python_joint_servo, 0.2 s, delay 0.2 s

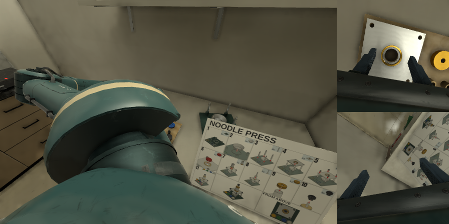R joints 132 27 -115 104 -55 79 -115, 407 -91 361, 0 0 -100, 0 100 0, 110. L joints 90 130 -121 76 -74 41 -19, 47 753 77, 26 22 -94, 68 -74 1, 69. Torso joints 474. Base. Head 66 42. Camera 63 77 589, 30 69 -66, 92 -40 0
right.servo_j([2.303, 0.471, -2.009, 1.813, -0.954, 1.387, -2.003])
right.gripper.move(0.110)
left.servo_j([1.564, 2.266, -2.108, 1.326, -1.283, 0.717, -0.327])
left.gripper.move(0.069)
torso.move(0.474)
base.move(0.000, 0.000, 0.000)
head.move(1.159, 0.726)

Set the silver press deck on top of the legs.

left.servo_j([1.613, 2.244, -2.180, 1.292, -1.277, 0.681, -0.343])
